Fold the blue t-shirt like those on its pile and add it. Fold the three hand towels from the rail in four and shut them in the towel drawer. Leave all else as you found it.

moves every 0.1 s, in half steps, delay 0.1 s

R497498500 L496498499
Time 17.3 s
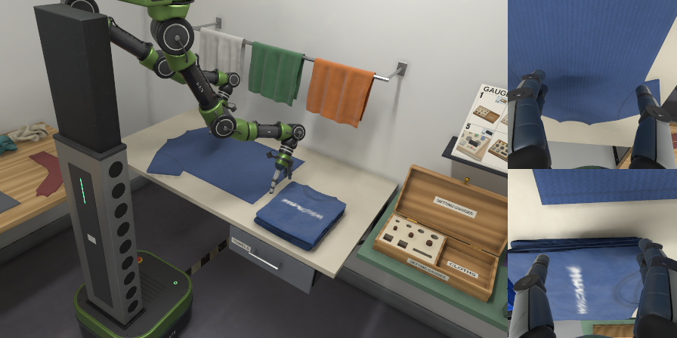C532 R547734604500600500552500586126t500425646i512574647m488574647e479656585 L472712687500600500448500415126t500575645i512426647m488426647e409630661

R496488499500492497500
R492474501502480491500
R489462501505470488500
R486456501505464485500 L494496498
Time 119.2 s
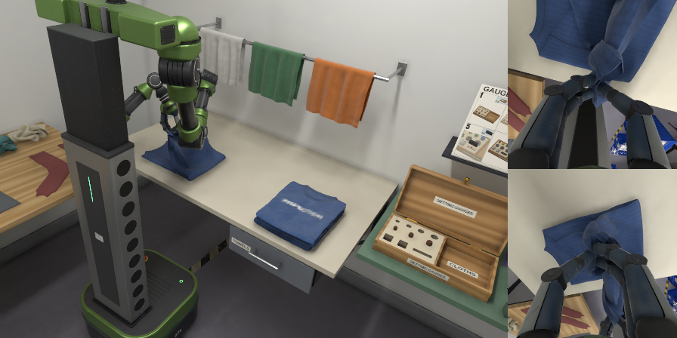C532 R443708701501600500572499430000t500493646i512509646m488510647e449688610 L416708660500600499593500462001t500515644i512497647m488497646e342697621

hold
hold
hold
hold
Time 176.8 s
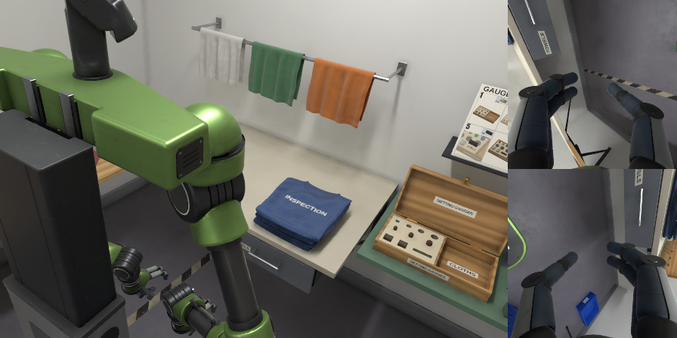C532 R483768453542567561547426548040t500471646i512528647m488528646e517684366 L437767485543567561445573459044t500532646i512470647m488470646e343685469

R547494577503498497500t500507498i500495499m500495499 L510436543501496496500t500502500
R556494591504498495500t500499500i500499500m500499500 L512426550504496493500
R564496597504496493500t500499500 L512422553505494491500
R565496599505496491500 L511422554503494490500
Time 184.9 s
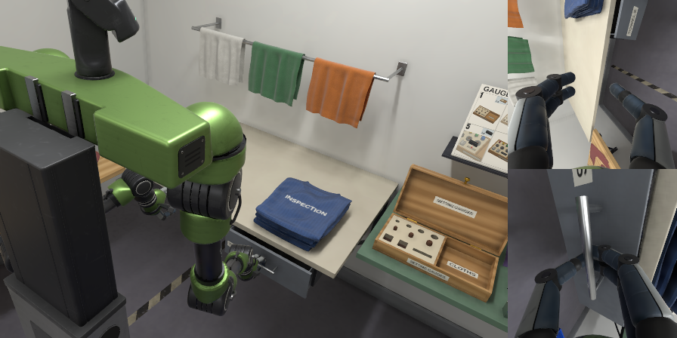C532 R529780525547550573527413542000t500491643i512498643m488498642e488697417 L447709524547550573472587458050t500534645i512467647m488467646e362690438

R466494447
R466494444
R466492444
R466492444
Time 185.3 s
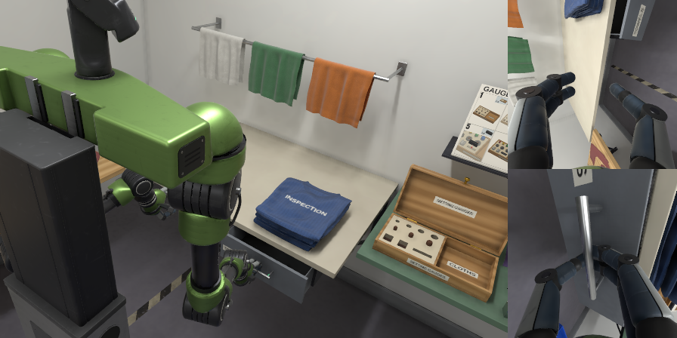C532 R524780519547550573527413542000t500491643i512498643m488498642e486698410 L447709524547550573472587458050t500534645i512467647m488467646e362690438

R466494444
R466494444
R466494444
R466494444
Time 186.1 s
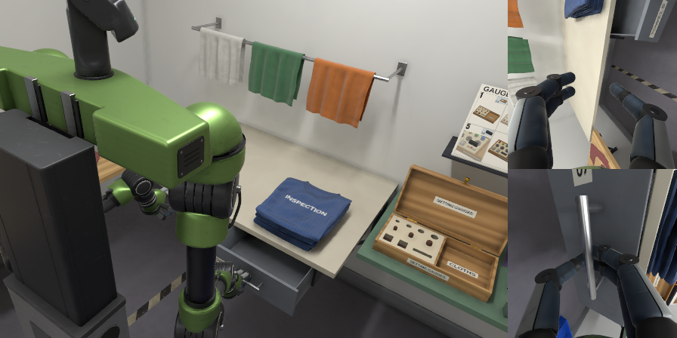C532 R514780504547550573527413542000t500491643i512498643m488498642e484697394 L447709524547550573472587458050t500534645i512467647m488467646e362690438

R467494443
R467494443
R470494445
R472494450
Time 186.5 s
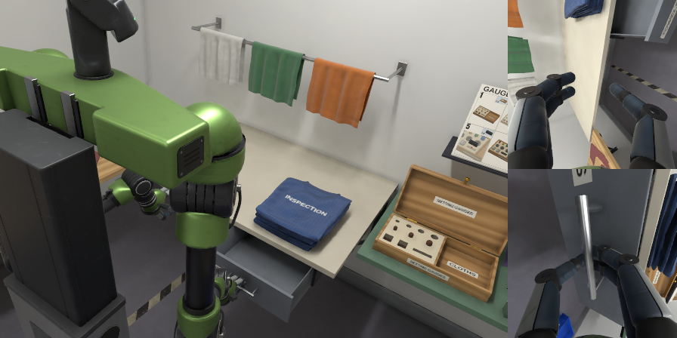C532 R509780496547550573527413542000t500491643i512498643m488498642e484696387 L447709524547550573472587458050t500534645i512467647m488467646e362690438

R477494454m500491495
R481494460t500520489
R486494470
hold
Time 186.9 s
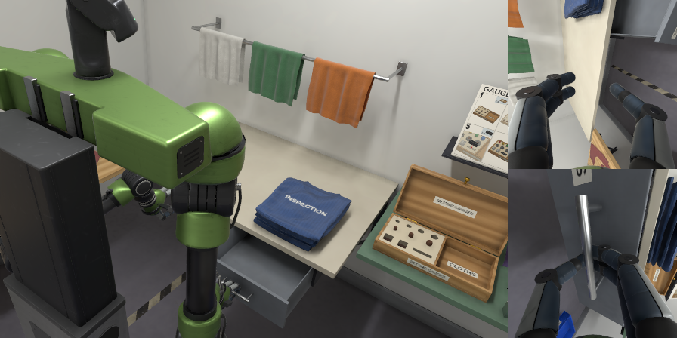C532 R505780490547550573527413541000t500491643i512497643m488498642e486695382 L447709524547550573472587458050t500534645i512467647m488467646e362690438

hold
hold
hold
R496494483
R491494477
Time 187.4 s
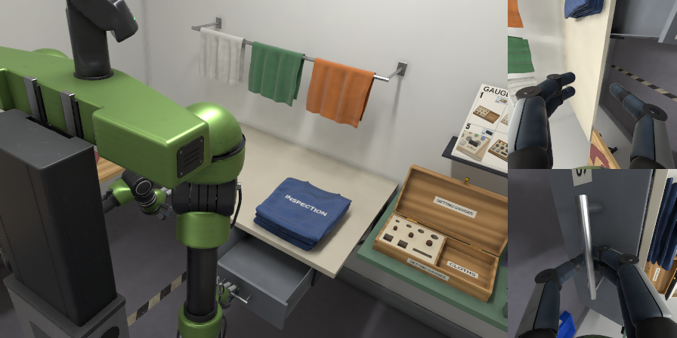C532 R504780489547550573527413541000t500491643i512497643m488498642e486695380 L447709524547550573472587458050t500534645i512467647m488467646e362690438

R486494470
R485494466
R485494466
R485494466
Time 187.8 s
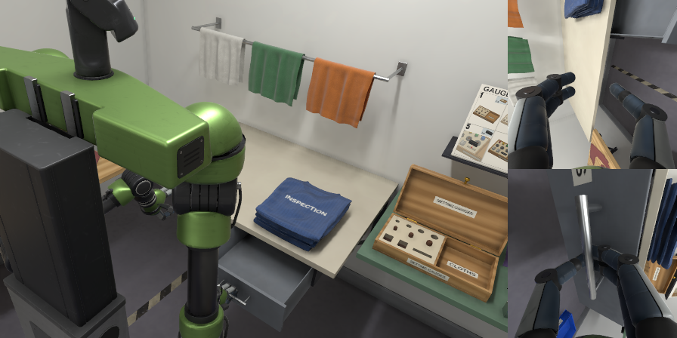C532 R503780487547549573527413541000t500491643i512497643m488498642e487694378 L447709524547550573472587458050t500534645i512467647m488467646e362690438

R486494467
R486494467
R485494466
R486494464
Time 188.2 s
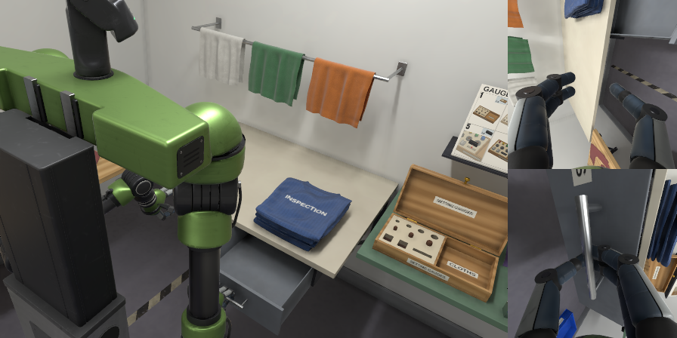C532 R500780483547549573527413541000t500491643i512497643m488498642e489694376 L447709524547550573472587458050t500534645i512467647m488467646e362690438

R486494464
R486494464
R486494464
R486494467
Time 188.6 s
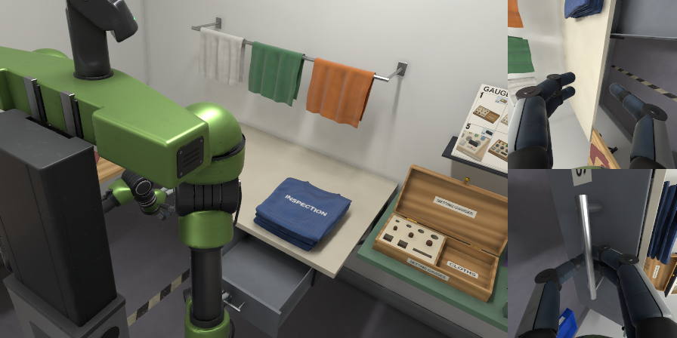C532 R498780480547549573527413541000t500491643i512497643m488498642e492693374 L447709524547550573472587458050t500534645i512467647m488467646e362690438

R491494471
hold
Rm500491495
R500494487
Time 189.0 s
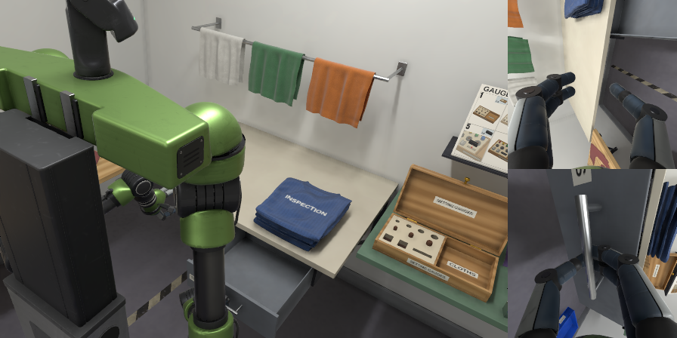C532 R496780477547549573527413541000t500491643i512497643m488498642e494692372 L447709524547550573472587458050t500534645i512467647m488467646e362690438

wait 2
R497494482
R494494476
R491494471
R488494468
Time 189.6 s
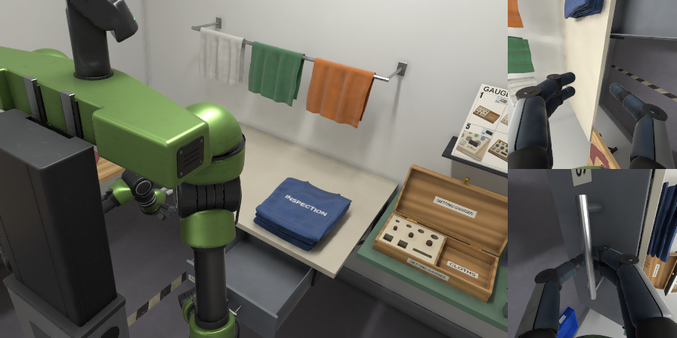C532 R495780476547549573527413541000t500491643i512497643m488497642e495692372 L447709524547550573472587458050t500534645i512467647m488467646e362690438

R489494467
R489494467
R489494467
R489494470
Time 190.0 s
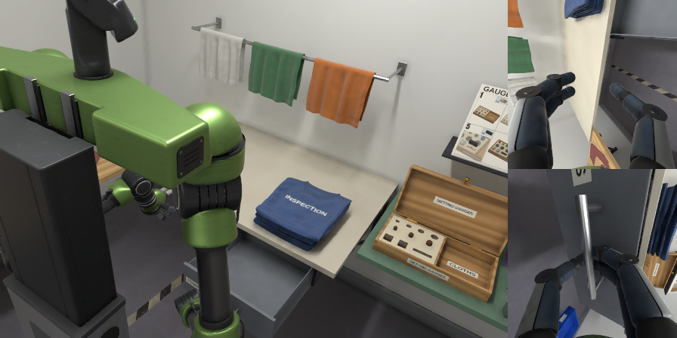C532 R493780473547549573527413541000t500491643i512497643m488497642e498691371 L447709524547550573472587458050t500534645i512467647m488467646e362690438

R494494474
hold
R500494484
hold
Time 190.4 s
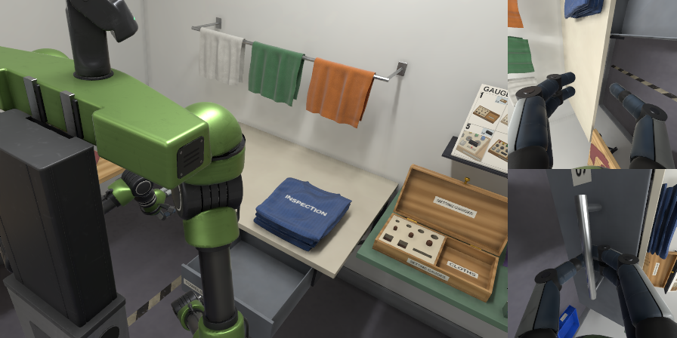C532 R492780471547549573527413541000t500491643i512497643m488497642e501691371 L447709524547550573472587458050t500534645i512467647m488467646e362690438

hold
R499494480
R495494475
R491494471
R491494468
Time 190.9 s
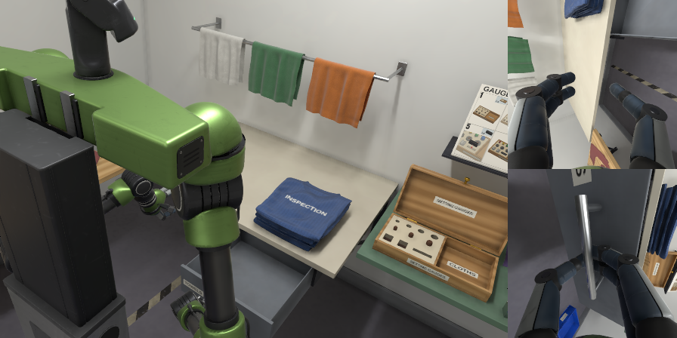C532 R491780470547549573527413541000t500491643i512497643m488497642e502690371 L447709524547550573472587458050t500534645i512467647m488467646e362690438

R491494468
R491494468
R491494468
R491494468
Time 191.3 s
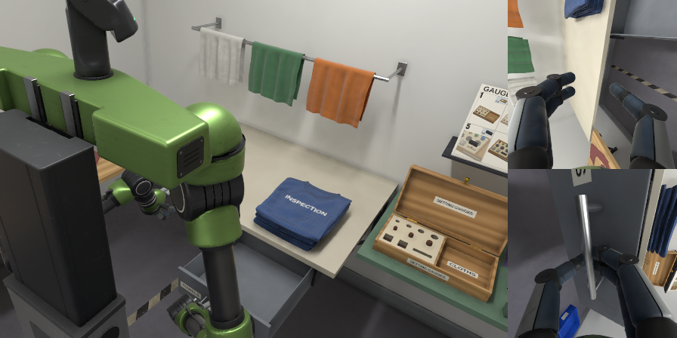C532 R489780467547549573527413541000t500491643i512497643m488497642e505690372 L447709524547550573472587458050t500534645i512467647m488467646e362690438

hold
hold
hold
R503494487
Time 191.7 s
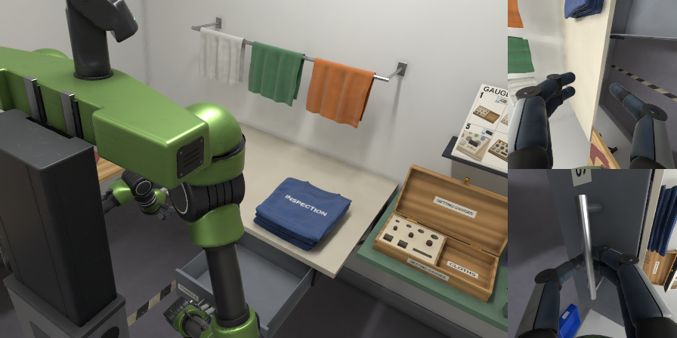C532 R488780464547550573527413541000t500491643i512497643m488497642e509689373 L447709524547550573472587458050t500534645i512467647m488467646e362690438

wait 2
Rt500516492i500492495m500493496
Rt500505498i500497499m500498499
Rt500499500i500501500m500501500
Rt500498500i500502500m500502500
Rt500498499i500504500m500504500
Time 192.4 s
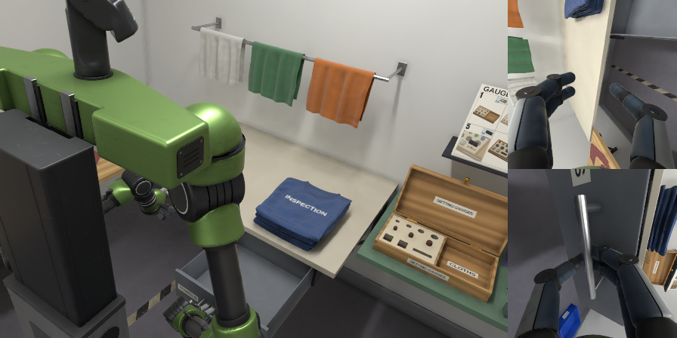C532 R487780464547550573528413541000t500488644i512498644m488498643e509689373 L447709524547550573472587458050t500534645i512467647m488467646e362690438

Rt500499499i500504500m500504500
Rt500488500i500520501m500520502
Rt500476501i500531502m500530503
Rt500475501i500529502m500527503
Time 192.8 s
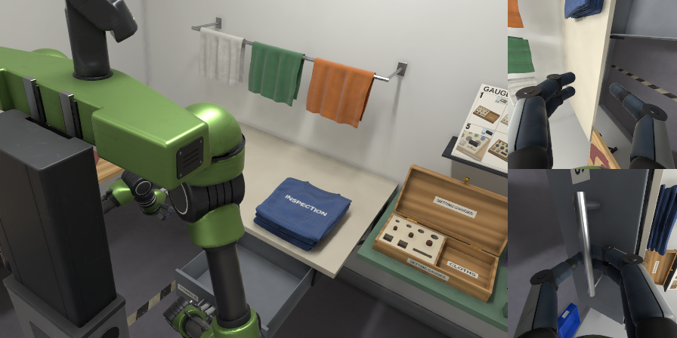C532 R488779463547550573527413542005t500483644i512505644m488505643e509689372 L447709524547550573472587459050t500534645i512467647m488467646e362690438

Rt500488501i500517502
Rt500501501
Rt500505500
Rt500504500
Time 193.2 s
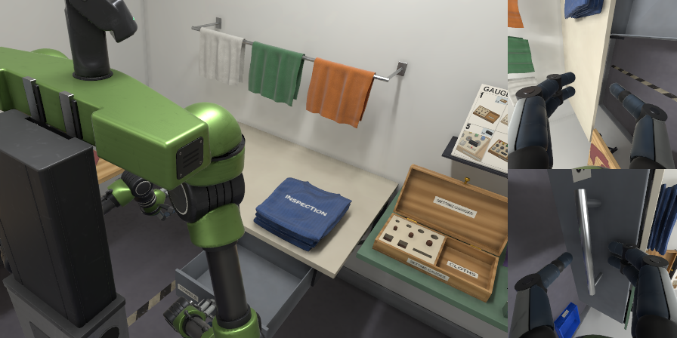C532 R488779463547550573527413542051t500463645i512531646m488531646e509689372 L447709524547550573472587459050t500534645i512467647m488467646e362690438

hold
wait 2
R490488487t500499500i500501500m500502500
R482474472
R473448458
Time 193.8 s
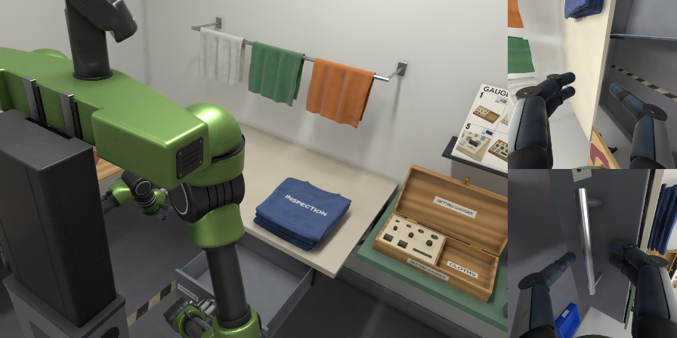C532 R488779462547550573527413542048t500466645i512532647m488532646e510689372 L447709524547550573472587459050t500534645i512467647m488467646e362690438

R470424453
R474404459
R482390472
R492382488
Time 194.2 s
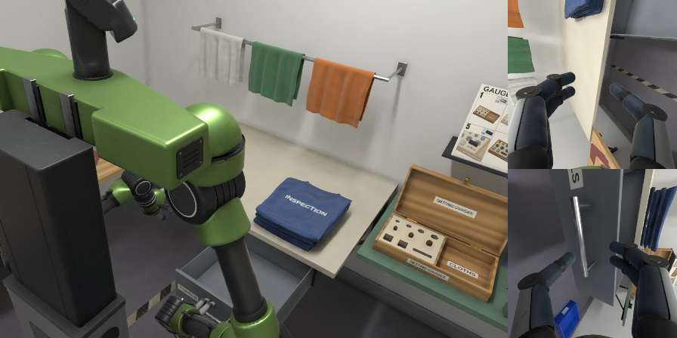C532 R483769456547550573527414542050t500466645i512532647m488533646e522686376 L447709524547550573472587459050t500534645i512467647m488467646e362690438

R498378499
R503376505
R506376511 L500494503
R513378519 L508476512
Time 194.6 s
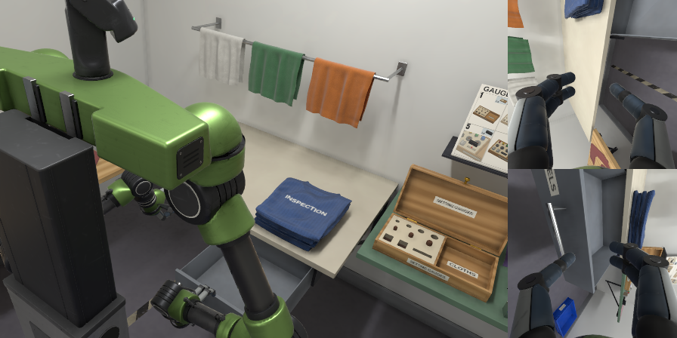C532 R482751454547551573528414542050t500466645i512533647m488533646e529682374 L447709524547550573472587459050t500534645i512467647m488467646e362690438

R519380527504500498500 L516454522501500498500
R527386536505500497500 L524438531503500497500
R532390546507500495500 L530434536505498497500
R537396555508500494500 L533434539507498495500
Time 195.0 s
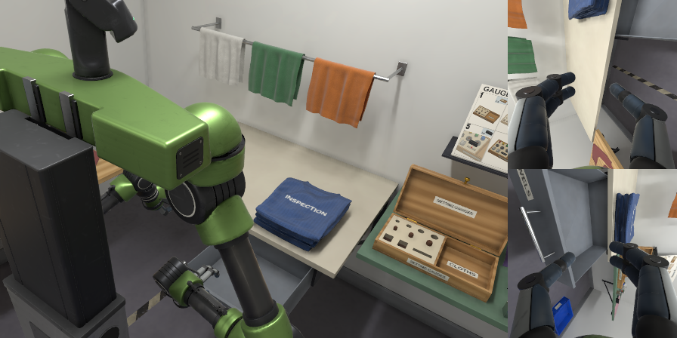C532 R485732458547550573527413542050t500466645i512533647m488533646e527679366 L449703527548549573473587459050t500534645i512467647m488467646e366693441

R543400561508500494500 L534438540510498495500
R546406566511500494500 L536440541510500495500
R549410569511500494500 L537444543510500495500
R551416573512500492500 L540446542511500494500
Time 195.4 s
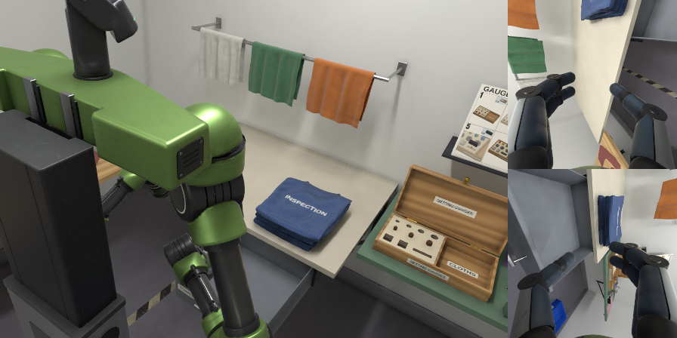C532 R491716467548546575525411539050t500466645i512533647m488533646e513681358 L454693533548545575475589463050t500534645i512467647m488467646e376696449

R554418575512500492500 L540450542511498494500
R555422577512500492500 L540452542511498494500
R557424578512500492500 L542454544511498494500
R557428581512500492500 L542456544512500492500
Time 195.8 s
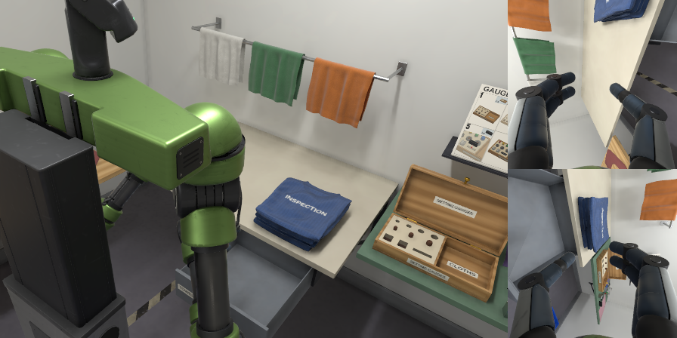C532 R500703479549540578522408533050t500466645i512533647m488533646e496686361 L461685540549539578478592468050t500534645i512467647m488467646e384698457

R559430582512500492500 L543456545512500492500
R560432583512500492500 L542458547512500492500
R560434583512500492500 L542460547512500492500
R562436585512500492500 L543462545512498492500
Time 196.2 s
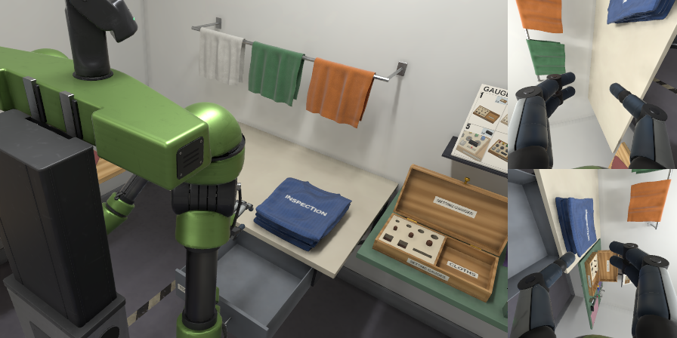C532 R509691492550533580518405527050t500466645i512533647m488533646e486693374 L468678547550532580482595473050t500534645i512467647m488467646e392698463

R560438586512500492500 L545464546512498492500
R560440586512500492500 L546464548512500492500
R560442586512498492500 L546466548512500492500
R562446588512498492500 L545466549512500492500
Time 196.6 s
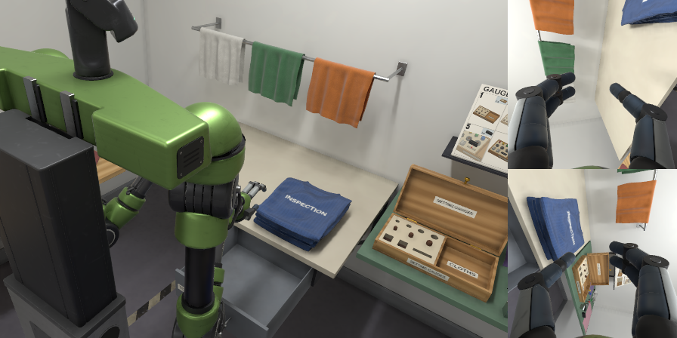C532 R519682506551525582514403521050t500466645i512533647m488533646e483697392 L475672555551525582486597479050t500534645i512467647m488467646e399697470

R563446589512500492500 L546468550511500494500
R563448589512500492500 L546470553511500494500
R562450590512500492500 L548472555511498494500
R565452590511500494500 L548472555511498494500
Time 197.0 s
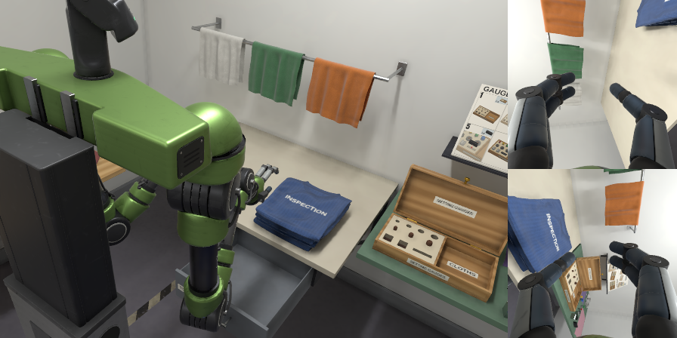C532 R529673520551518584510402515050t500466645i512533647m488533646e486698409 L483667563552518584490598485050t500534645i512467647m488467646e406696476

R564454592511500494500 L550474556511498494500
R565458593511498494500 L550476559511500494500
R565462593508498494500 L550478562509500492500
R564464595508500494500 L552478566508500494500
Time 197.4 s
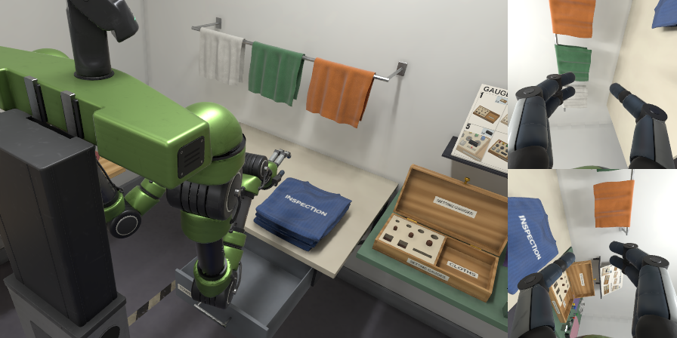C532 R539666535552511585506401509050t500466645i512533647m488533646e491696425 L491663573551511585493599491050t500534645i512467647m488467646e413693482

R565466596508500494500 L553480570508500494500
R564472597508500497500 L555482574507500495500
R564476595 L555486577505500497500
R556484582504500498500 L549490569504500498500
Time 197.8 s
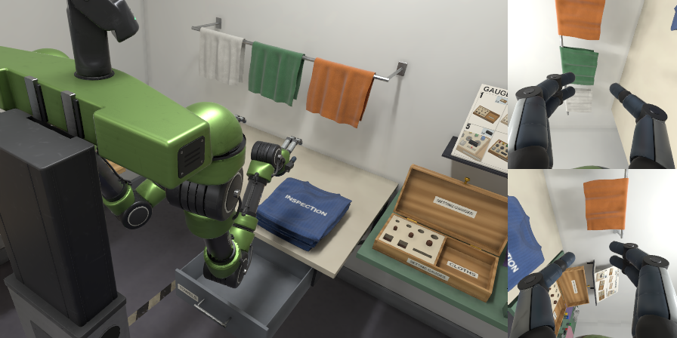C532 R550661551552506585503400505050t500466645i512533647m488533646e497691439 L499660584552506586497600495050t500534645i512467647m488467646e420689489

R542488565 L538494557
R526494541 L524496537
hold
hold
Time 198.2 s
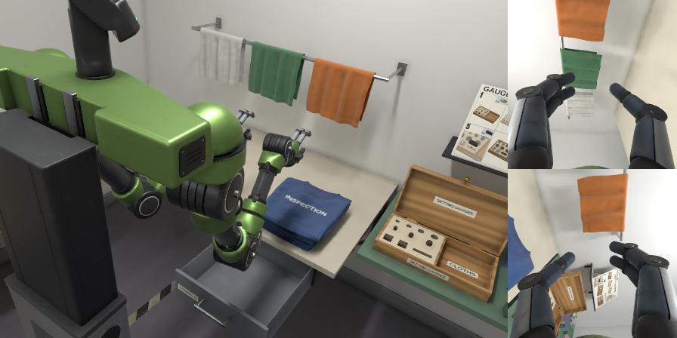C532 R558659563552504585502400503050t500466645i512533647m488533646e502686448 L507659594551504586497600497050t500534645i512467647m488467646e425685495

hold
hold
hold
L498498499
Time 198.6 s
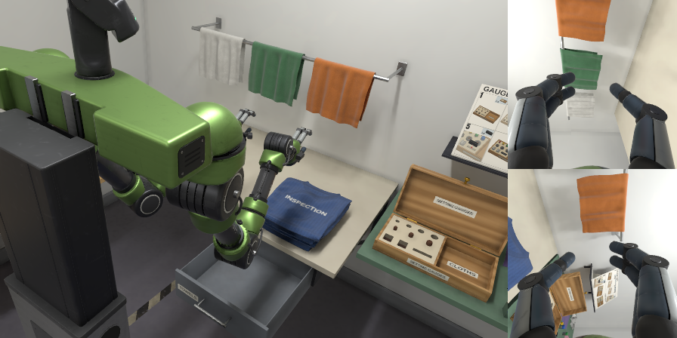C532 R559659564552504585502400503050t500466645i512533647m488533646e503685449 L507659595552504586497600497050t500534645i512467647m488467646e426684496

R498492499 L498492499
R498480499e502482501 L498480496e502482501
R497464497e502466501 L498464496e502466501
R498448496e502450501 L498448496e502450501
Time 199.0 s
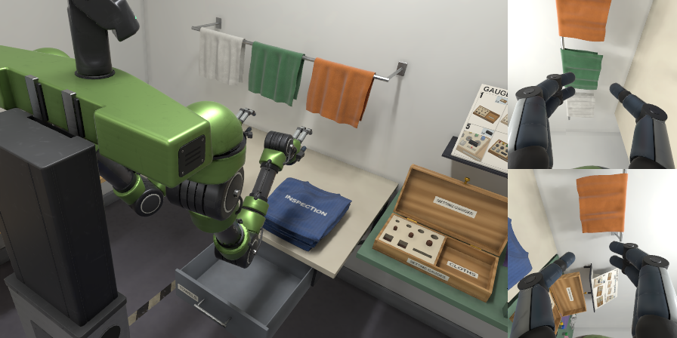C532 R559658564552504585502400503050t500466645i512533647m488533646e503685449 L507658595552504586497600497050t500534645i512467647m488467646e426684496

R498436496e502442504 L497436497e503442503
R500430497e503438505 L498430499e505438504
R498430499e503438505 L498430499e503438505
R498438499e502440504 L498438499e503440503
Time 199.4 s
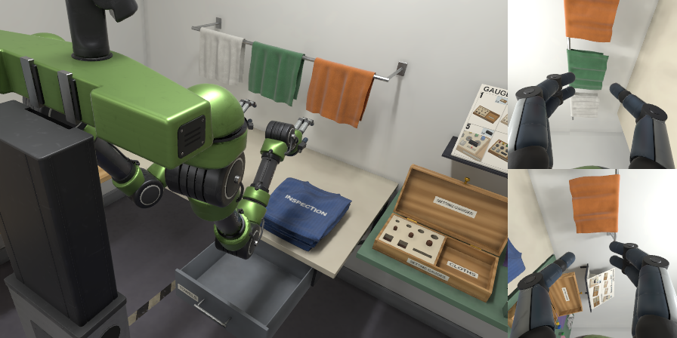C532 R559648564552504586502400503050t500466645i512533647m488533646e503677449 L507648595552504586497600497050t500534645i512467647m488467646e426676496

R498442499e502442501 L498440499e502442501
R498442499e502442501 L498442499e502442501
R497442497e502442501 L498440499e502442501
R497442497e502442501 L498440499e502442501
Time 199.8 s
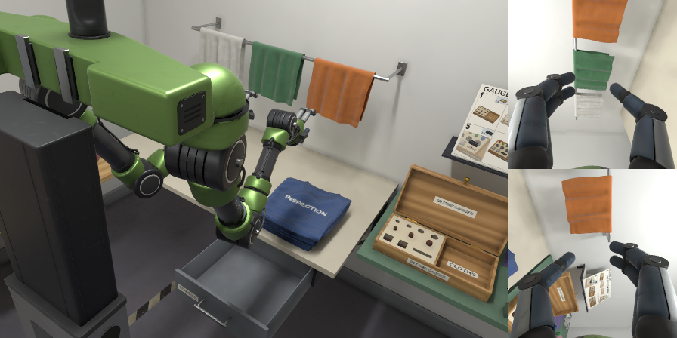C532 R559639564552504586502400503050t500466645i512533647m488533646e503667450 L507639595552504586497600497050t500534645i512467647m488467646e426666497

R497442497e502442501 L500442497e502442501
R498444499e502442501 L500444497e500442500
R498440499e502442501 L500442497e502442501
R500442497e502442501 L497442497e500442500
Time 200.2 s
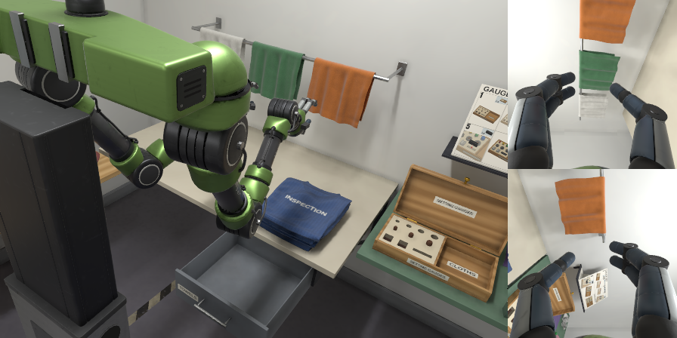C532 R559630564552504586502400503050t500466645i512533647m488533646e503658449 L507630595552504586497600497050t500534645i512467647m488467646e427657497

R500440497e502442501 L497440497e502442501
R500444497e500442500 L497444497e500442500
R497454497e498444496 L498454499e497444497
R497468497e498458496 L498468499e497458497
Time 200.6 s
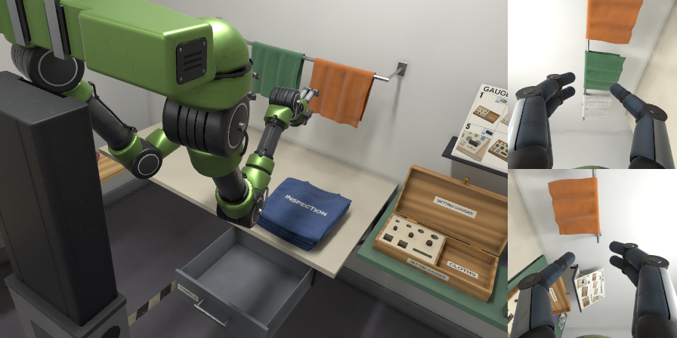C532 R559621564552504586502400503050t500466645i512533647m488533646e503649449 L507621595552504586497600497050t500534645i512467647m488467646e426648496

hold
hold
hold
hold
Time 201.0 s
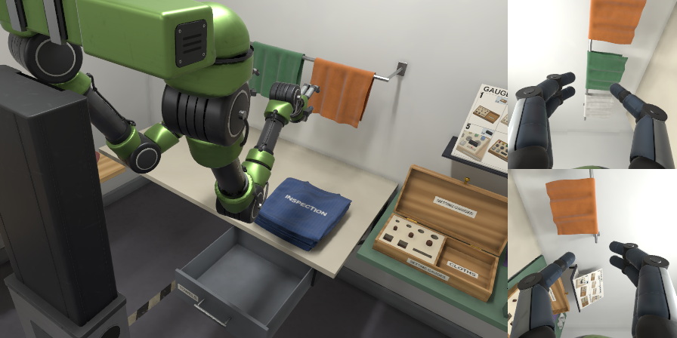C532 R559618564552504585502400503050t500466645i512533647m488533646e503644449 L507618595552504586497600497050t500534645i512467647m488467646e426643496

hold
B504499500
B510498499
B518497499
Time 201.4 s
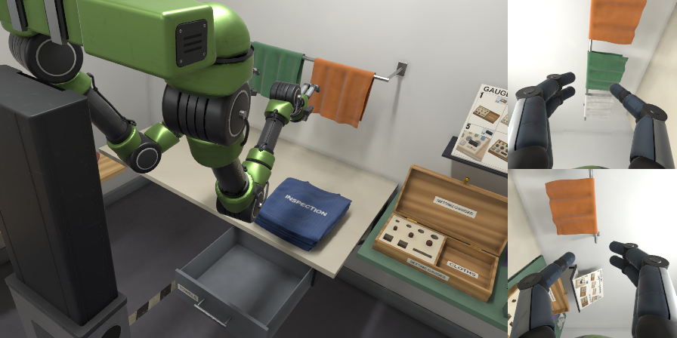C532 R559618564552504585502400503050t500466645i512533647m488533646e503644449 L508618595552504586498600497050t500534645i512467647m488467646e426643496

L503502503500500500500 B526496498
B533495498
B539494497
B544493497
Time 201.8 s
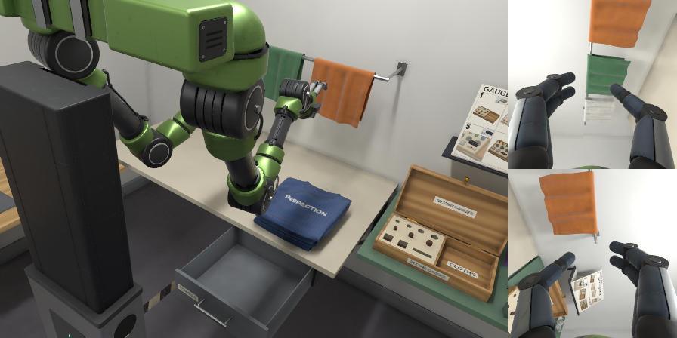C532 R568618573552504585502400503050t500466645i512533647m488533646e510644457 L517618604552504585498600497050t500534645i512467647m488467646e434643505

B547492497
B549492497
B551492496
B551492496
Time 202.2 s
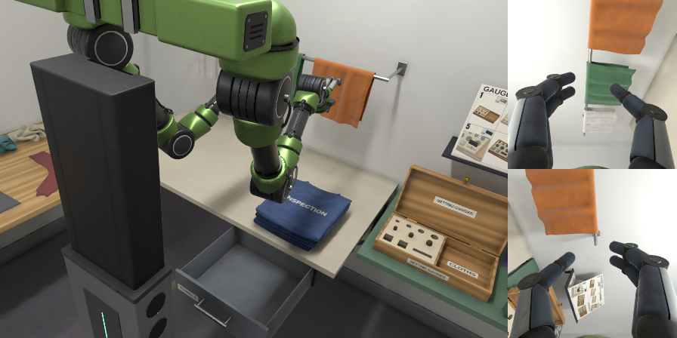C532 R583618587553504585502400503050t500466645i512533647m488533646e524644471 L532618619553504585498600497050t500534645i512467647m488467646e447643520

B549492496
B547492497
B543493497
B538494497
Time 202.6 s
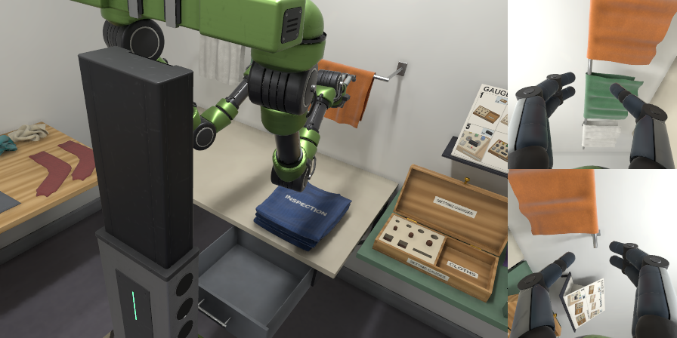C532 R599618602554504584502400503050t500466645i512533647m488533646e538644487 L548618635554504584497600497050t500534645i512467647m488467646e462643536

B532495498
B525495499
B517497499
B510498499
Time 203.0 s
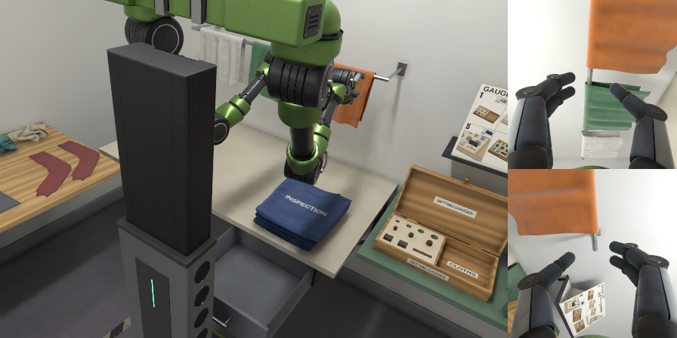C532 R609618611554504584502400503050t500466645i512533647m488533646e548645497 L558618644554504584497600497050t500534645i512467647m488467646e473644546

hold
hold
hold
hold
